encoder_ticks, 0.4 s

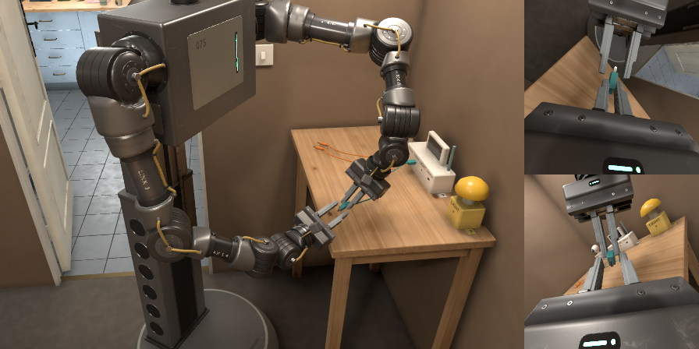R joints 7 0 -40 67 -30 29 20, 413 143 96, 38 91 19, 87 -28 -40, 30. L joints 86 19 -125 88 -57 25 -126, 428 171 110, -45 -12 -89, -87 28 40, 11. Torso joints 866. Base. Camera 721 -839 849, -41 74 -53, 87 49 0
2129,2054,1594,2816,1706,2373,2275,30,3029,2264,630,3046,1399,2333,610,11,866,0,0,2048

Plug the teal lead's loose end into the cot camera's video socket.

2130,2052,1594,2814,1706,2371,2275,0,3029,2263,630,3047,1399,2333,610,0,866,0,0,2048
